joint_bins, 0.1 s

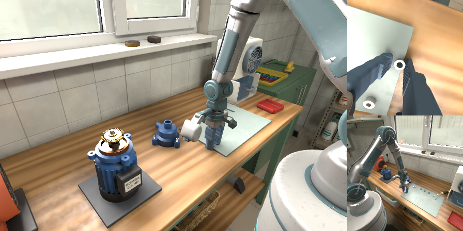R joints -15 42 126 -2 12 -7, 439 105 16, 0 0 -100, -39 92 -1, 28. Torso joints 271. Base. Camera -127 487 539, 81 -31 -50, -35 -94 3

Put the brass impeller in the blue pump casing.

128 126 129 133 128 123 192 128 128 128 128
